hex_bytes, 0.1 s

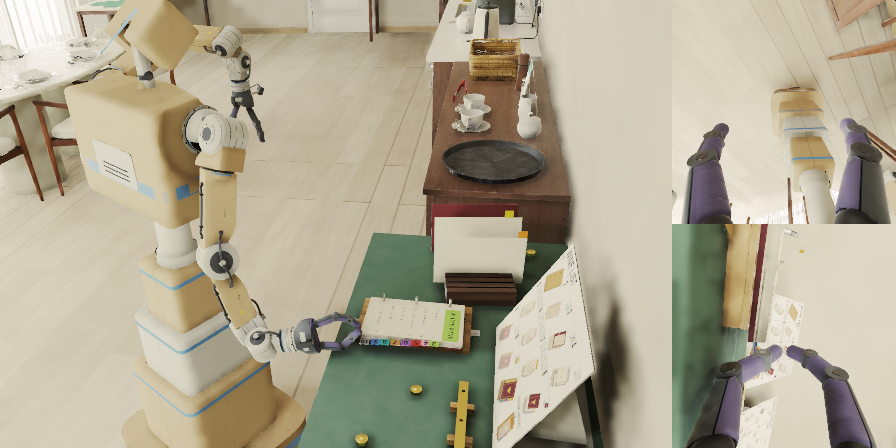R -8 944 1185, 98 -18 -2, -17 -97 17, 3, tips 0 -10 145, 0 10 146. L -332 703 1914, 0 100 0, 74 0 -68, 126, tips 0 75 146, 0 -74 147. Base. Camera 1007, -3 48 88, 100 6 0

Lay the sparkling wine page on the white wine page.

8C687E7F882E7FB73EF658007F28008008008007FF7FB800800800800000800800800800800800800800800
